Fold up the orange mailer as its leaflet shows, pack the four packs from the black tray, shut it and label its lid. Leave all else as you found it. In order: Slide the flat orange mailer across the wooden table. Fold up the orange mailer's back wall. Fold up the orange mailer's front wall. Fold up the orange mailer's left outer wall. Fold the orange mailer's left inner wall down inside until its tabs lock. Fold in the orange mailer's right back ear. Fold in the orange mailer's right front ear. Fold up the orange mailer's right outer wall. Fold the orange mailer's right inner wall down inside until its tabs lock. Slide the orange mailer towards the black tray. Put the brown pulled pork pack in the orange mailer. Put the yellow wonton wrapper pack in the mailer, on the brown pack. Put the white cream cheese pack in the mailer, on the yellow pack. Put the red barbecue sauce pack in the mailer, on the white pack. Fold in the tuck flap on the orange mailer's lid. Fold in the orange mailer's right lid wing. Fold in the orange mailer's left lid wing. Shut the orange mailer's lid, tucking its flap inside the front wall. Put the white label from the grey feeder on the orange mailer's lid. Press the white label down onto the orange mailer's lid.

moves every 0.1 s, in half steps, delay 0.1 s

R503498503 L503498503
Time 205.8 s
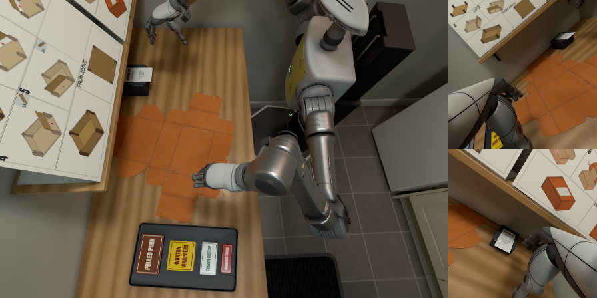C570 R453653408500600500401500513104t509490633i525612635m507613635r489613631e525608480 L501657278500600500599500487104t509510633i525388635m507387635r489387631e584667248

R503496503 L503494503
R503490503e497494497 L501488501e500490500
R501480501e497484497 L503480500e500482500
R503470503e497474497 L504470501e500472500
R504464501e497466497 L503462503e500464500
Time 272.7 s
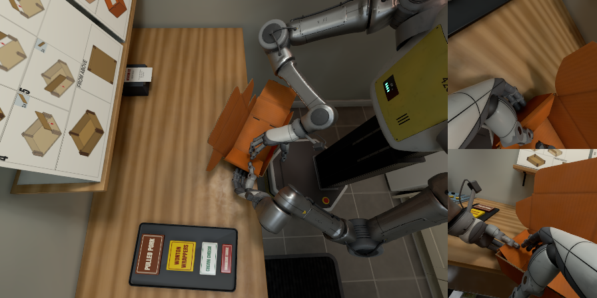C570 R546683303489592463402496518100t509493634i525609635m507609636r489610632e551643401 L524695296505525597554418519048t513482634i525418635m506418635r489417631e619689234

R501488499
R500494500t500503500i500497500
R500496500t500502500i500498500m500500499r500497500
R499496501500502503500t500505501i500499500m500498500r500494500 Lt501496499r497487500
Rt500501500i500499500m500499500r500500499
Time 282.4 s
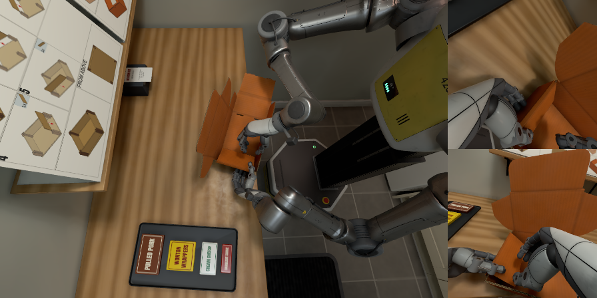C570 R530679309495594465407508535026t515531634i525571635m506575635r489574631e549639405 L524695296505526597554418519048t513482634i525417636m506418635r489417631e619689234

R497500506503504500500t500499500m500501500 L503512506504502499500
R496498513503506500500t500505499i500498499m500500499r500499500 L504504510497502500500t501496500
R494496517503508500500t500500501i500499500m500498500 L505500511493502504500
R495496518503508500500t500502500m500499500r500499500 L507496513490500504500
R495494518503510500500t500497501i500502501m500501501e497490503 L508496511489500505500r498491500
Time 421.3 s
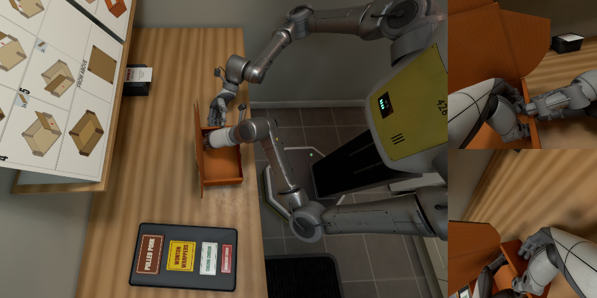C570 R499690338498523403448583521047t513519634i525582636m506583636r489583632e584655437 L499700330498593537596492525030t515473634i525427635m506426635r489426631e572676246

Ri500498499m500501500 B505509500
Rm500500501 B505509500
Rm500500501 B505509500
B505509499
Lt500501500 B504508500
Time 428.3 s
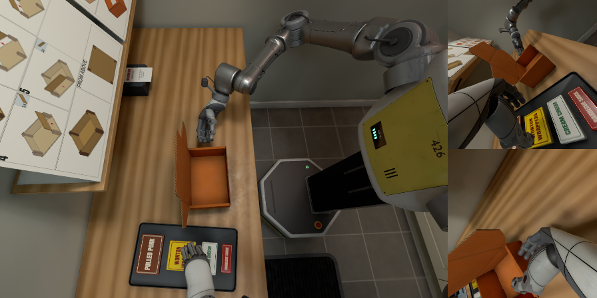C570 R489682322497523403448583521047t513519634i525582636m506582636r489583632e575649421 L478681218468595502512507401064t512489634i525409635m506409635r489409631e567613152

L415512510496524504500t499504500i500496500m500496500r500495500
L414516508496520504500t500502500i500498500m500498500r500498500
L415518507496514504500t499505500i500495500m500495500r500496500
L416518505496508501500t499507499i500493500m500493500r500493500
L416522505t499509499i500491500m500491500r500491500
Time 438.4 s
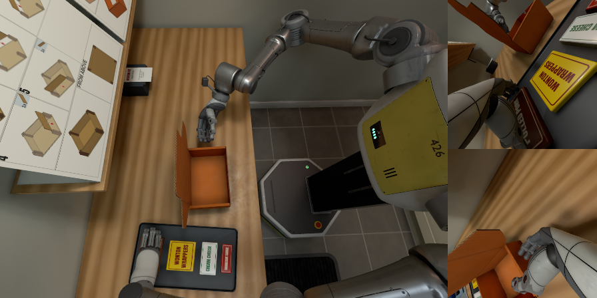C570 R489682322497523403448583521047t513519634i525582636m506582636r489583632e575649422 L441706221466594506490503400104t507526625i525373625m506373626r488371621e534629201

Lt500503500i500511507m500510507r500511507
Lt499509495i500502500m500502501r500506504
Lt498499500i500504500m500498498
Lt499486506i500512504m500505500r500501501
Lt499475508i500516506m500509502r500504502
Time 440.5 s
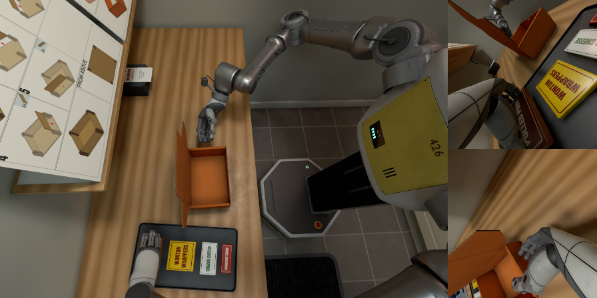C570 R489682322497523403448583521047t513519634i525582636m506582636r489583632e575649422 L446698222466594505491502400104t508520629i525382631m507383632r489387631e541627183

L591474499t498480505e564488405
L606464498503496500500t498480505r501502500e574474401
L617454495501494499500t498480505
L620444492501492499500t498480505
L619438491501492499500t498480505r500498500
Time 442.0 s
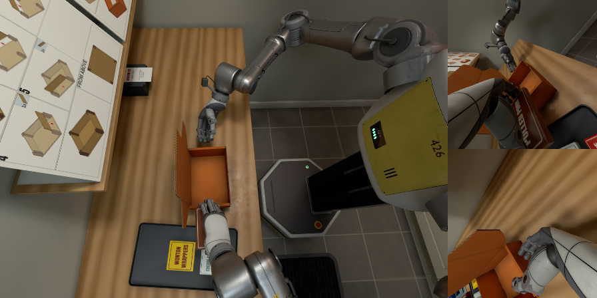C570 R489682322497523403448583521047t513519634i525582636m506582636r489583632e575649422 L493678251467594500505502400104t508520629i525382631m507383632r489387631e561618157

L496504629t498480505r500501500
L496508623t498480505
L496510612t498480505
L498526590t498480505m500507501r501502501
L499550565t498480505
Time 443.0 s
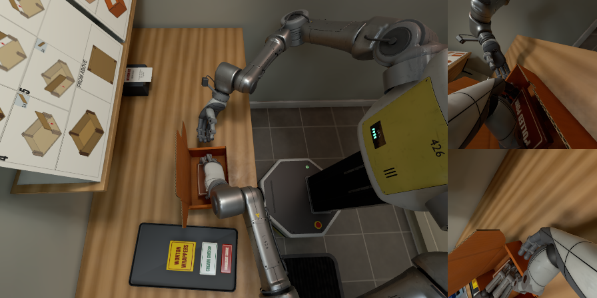C570 R489682322497523403448583521047t513519634i525582636m506582636r489583632e575649422 L491701288467594500506502400104t508520629i525382631m507383632r489386631e548645186

L501532496t498480505r500502500
L503518497t499490503i499507502m500503501r500501500
L503508497t500499500i500500501m500500501r500499500
Lt500501500i500499500m500500499
Lt500501499i500500499m500500499
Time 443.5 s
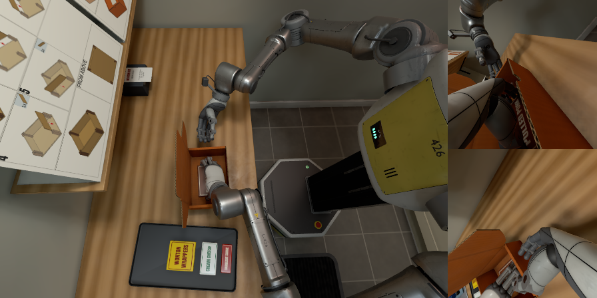C570 R489682322497523403448583521047t513519634i525582636m506582636r489583632e575649422 L491705287466594501506503400104t507521628i525379631m507381632r489385631e550647186

Lt500501499m500499499r500500499
Lt500501499i500500499m500499499r500499499
Lt500505497i500495497m500495497r501495497
Lt499508496i500490493m500491494r501489493
Lt499507497i500490493m500491494r500486490
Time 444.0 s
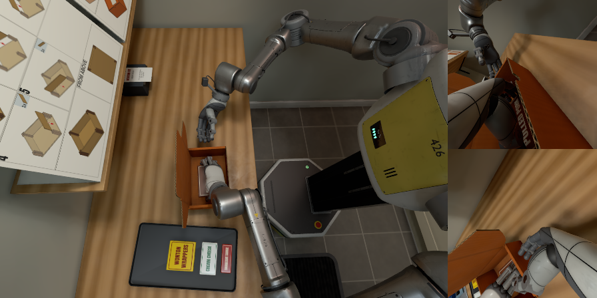C570 R489682322497523403448583521047t513519634i525582636m506582636r489583632e575649422 L491706287466594500506503400104t507524626i525374626m507375628r489378626e550647186

Lt499505498i500495497r500492494
Lr499496497
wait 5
L501498499
hold
hold
L501498499
hold
L501494499
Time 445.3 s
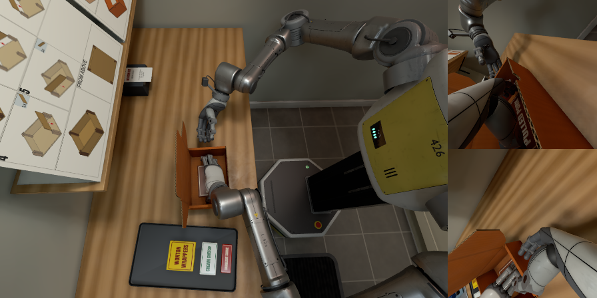C570 R489682322497523403448583521047t513519634i525582636m506582636r489583632e575649422 L490706287466594500506503400104t507528625i525369623m507370624r488369620e550647186

L501472499
L501446499
L503416497
L503398492t500499500i500502501m499501501r500502501
L503404469t500497501i500504501m499501500
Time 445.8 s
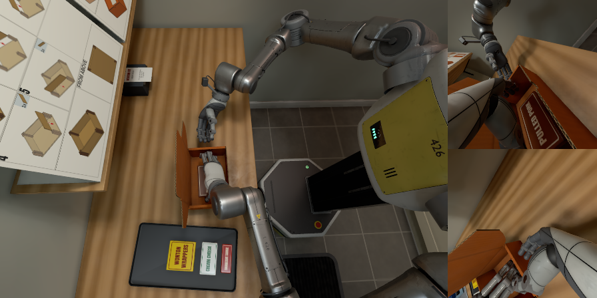C570 R489682322497523403448583521047t513519634i525582636m506582636r489583632e575649422 L490690286466594500506503400104t507528625i525370624m507370624r488369620e547639183

L504428438t500499500i500503502m500501501e507432446
L505456404t500498501i500501501r500502501
L507478380t500494503i500503502m500502501r500502502
L508492367t500499500i500501501m500502502
L508494364500500497500t500497501i500501500m500501500r500502502
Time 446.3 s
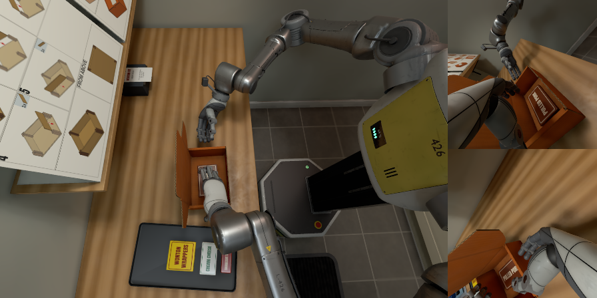C570 R489682322497523403448583521047t513519634i525582636m506582636r489583632e575649422 L492679262466594501506503400104t507522627i525374626m506372626r488372622e556623164

L508496364499502496500t499491503i499505502m500502501
L508496364t500499500i500502502m500502502r500503502
L508498367499500496500t499501499i500499499m500499500
L507498374500500494500t499495501i500502500m500502500r500504503
L501498402499502493500t500501499i500501501m500503502r500502502
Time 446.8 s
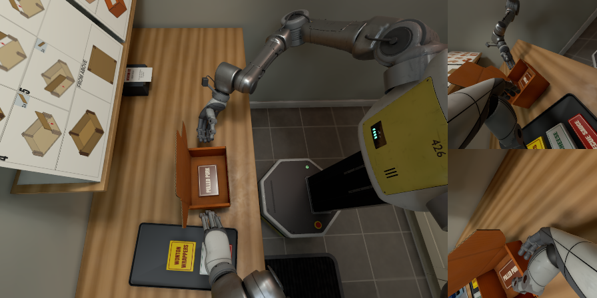C570 R489682322497523403448583521047t513519634i525582636m506582636r489583632e575649422 L494678228468595501504503400104t508519628i525377627m507374626r488376625e573609148

L486498436499504490500t500499500i500503503m500504503r500504503
L441500471496508482500t500498501i500503503m500503503r500504502
L395500495498512474500t500497502m500504503r500506503
L380502510498514472500t500497502i500503503m500504503r500504502
L394508513498512474500t500497502i500504503m500505503e378522612
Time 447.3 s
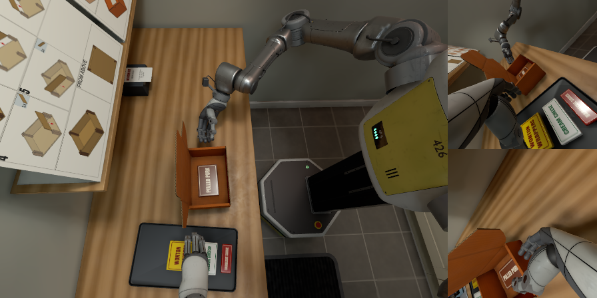C570 R489682322497523403448583521047t513519634i525582636m506582636r489583632e575649421 L476679220485599503496502400104t508516630i525380631m507380631r488383629e558612159

L438536510497508486500t500498500i500502500m500501500
L482560504t500491502i500506501m500503500
L504550499t500501500i500501501m500501501
L506520497499498501500t499500500i500499500m500500501
Lt499491502i500505502m500503501
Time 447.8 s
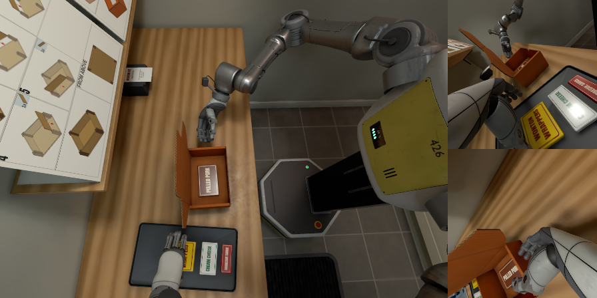C570 R489682322497523403448583521047t513519634i525582636m506582636r489583632e575649422 L469688221491600503493502400104t509512631i525384633m506383633r488384630e549618170

Lt500501500i500501500m500501501
Lt499499500i500502501m500501500
Lt499506498i500497499m500499500
L503516500
L501548499
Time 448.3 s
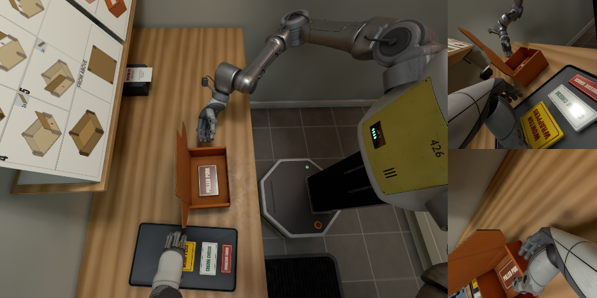C570 R489682322497523403448583521047t513519634i525582636m506582636r489583632e575649422 L468690221491600502493502400104t509512631i525385633m506384634r488384630e549619170

L503566497t500501500
L503560500
L503542500
L503528500
L503516500e491506514
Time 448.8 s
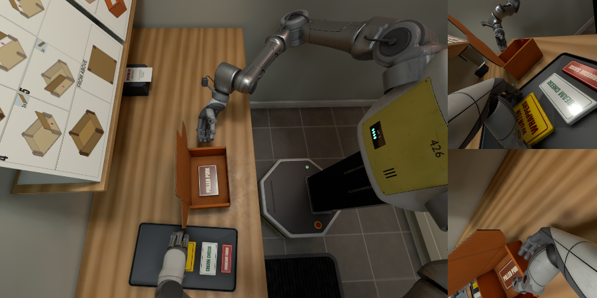C570 R489682322497523403448583521047t513519634i525582636m506582636r489583632e575649422 L468704221491600503493502400104t508513631i525385633m506384634r488384630e548627174

hold
hold
hold
Lt500498502i500503502m500503502r500503502
Lt501494503i500506503m500507502r500507502
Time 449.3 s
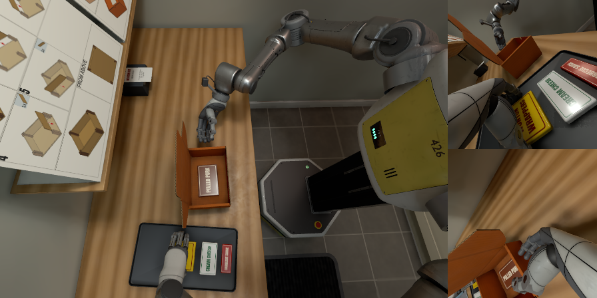C570 R489682322497523403448583521047t513519634i525582636m506582636r489583632e575649422 L468705221491600502493502400104t508513632i525385633m506384634r488385630e548627174

Lt501491502i500509502m500510501r500510501
Lt502489501i500511501m500512500r500510500
Lt502490500i500510500m500511500r500510500
Lt502490500i500511500m500506500r500505500
Lt500495501i500501500m500501500r500501500
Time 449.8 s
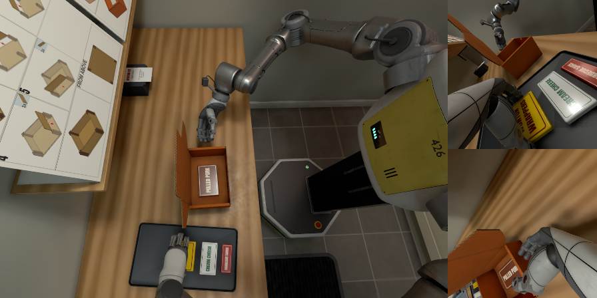C570 R489682322497523403448583521047t513519634i525582636m506582636r489583632e575649422 L468704221491600503493502400089t510502633i525398635m506397635r489398631e548627174

Lt500485502i500505501m500504500r500502500
Lt501474501i500511502m500507500r500503500
Lt501471500i499514502m500508500r500504500
Lt501472500i499515501m500510500
Lt501472500r500505501
L503500500t500472500
L503496500t500472500
L503484500t500472500
L503466500t500472500
L501462499500500500500t500472500r500504500
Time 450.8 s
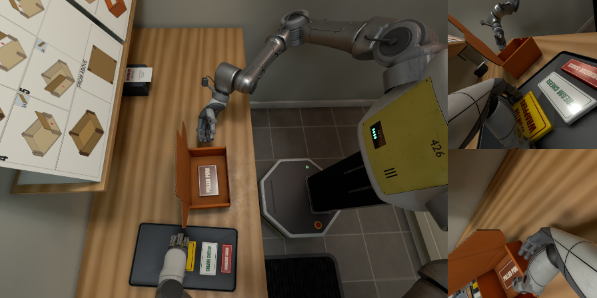C570 R489682322497523403448583521047t513519634i525582636m506582636r489583632e575649422 L468703221491600502493502400086t510500634i525398636m506398635r488397632e548625173

L503476500t500472500
Lt500472500
Lt500472500
Lt500472500
Lt500472500
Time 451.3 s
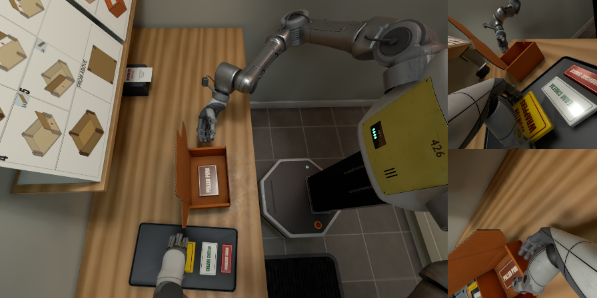C570 R489682322497523403448583521047t513519634i525582636m506582636r489583632e575649422 L468699221491600502493502400086t510500634i525398636m506398635r488397631e548624172

Lt500472500
Lt500472500i500514501
Lt500472500
Lt499472500
Lt499472500
Lt499472500
L511492500t499472500
L550470500t499472500
L591444499t499472500i499514501e558458425
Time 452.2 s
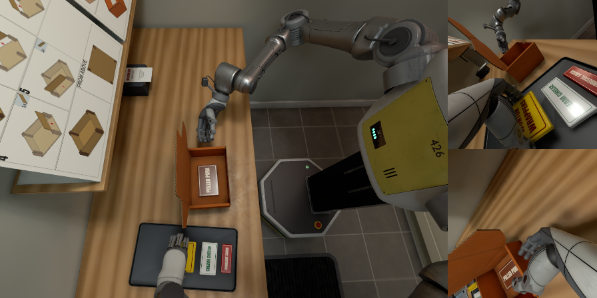C570 R489682322497523403448583521047t513519634i525582636m506582636r489583632e575649422 L472697221492600502493502400086t510500634i525398636m507398635r489397631e551622168

L602426508500498500500t499472500e561444425
L589420526501496499500t499472500r501505500e548446446
R501500501 L567422558501496499500t499472500e522456474
L549432589501494499500t499472500e497466497
L527458612501494499500t499472500e473488521
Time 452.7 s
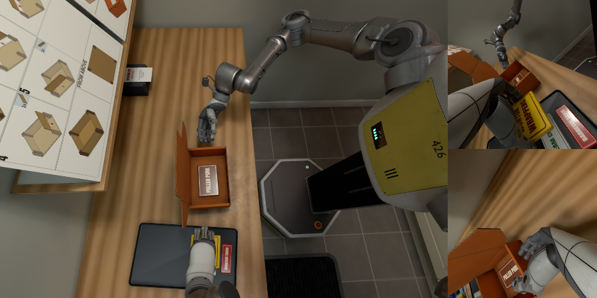C570 R489682322497523403448583521047t513519634i525582636m506582636r489583632e575649422 L492678232491600501497501400086t510500634i525398636m507398635r489398631e561609156

L513484623501492499500t499472500e451506541
L503500630501492499500t499472500r500505501
L497504633501492501500t499472500
L495506633501492501500t499472500
L493510629501492501500t499472500r500504500
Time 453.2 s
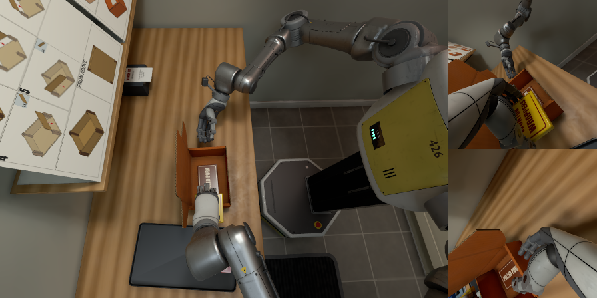C570 R489682322497523403448583521047t513519634i525582636m506582636r489583632e575649422 L492678265492600501504501400086t510500634i525398636m507398635r489398632e547613170

L492516610t499472500
L494528586503496503500t499472500e465530564
L499552559t499472500
L501576538t499472500r500505501
L501580518t499472500
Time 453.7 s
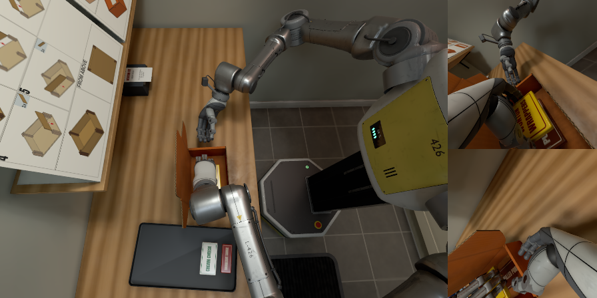C570 R489682322497523403448583521047t513519634i525582636m506582636r489583632e575649422 L491689287492600501508502400086t510500634i525398636m507398635r489397631e538623186

L501568504t499472500
L501548499t499472500r500504500
L503528497t499479500i499510501m500507500r500503500
L504512499t500493501i500503501m500502500r500501500
Lt500501500i500499500m500499500r500500501
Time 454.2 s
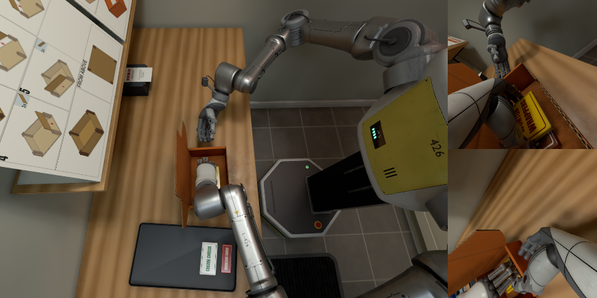C570 R489682322497523403448583521047t513519634i525582636m506582636r489583632e575649422 L491700287491600501508502400087t510501634i525398636m507397635r489397631e539630189

Lr500499500
Li500499500m500499500r500499500
Lt500500501m500499500r500499500
Lt500502500i500497500m500497500r500497500
Lt499506499i500496500m500493500r500493500
Lt499511497i500491498m500491499r500491499
Lt499507498r500493499
